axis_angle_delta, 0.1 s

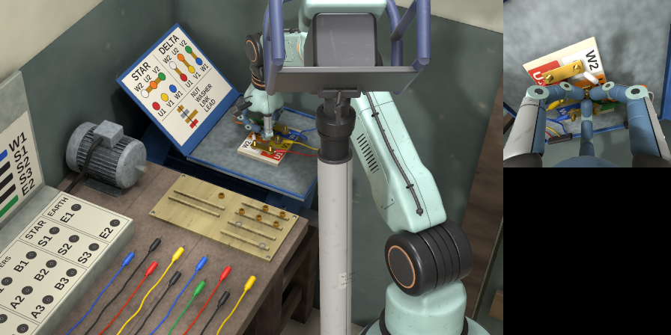R 588 60 28, 1 0 -100, 99 -14 0, 10, tips 0 -13 132, 11 6 132, -12 6 132. Base. Camera -847 685 1344, 68 -28 -67, -37 -93 2

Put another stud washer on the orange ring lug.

position: 0.0 0.0 0.0; gripper: 1.1; thumb: 0.0 -0.1 0.0; index: 0.1 0.1 0.1; middle: -0.1 0.1 0.0
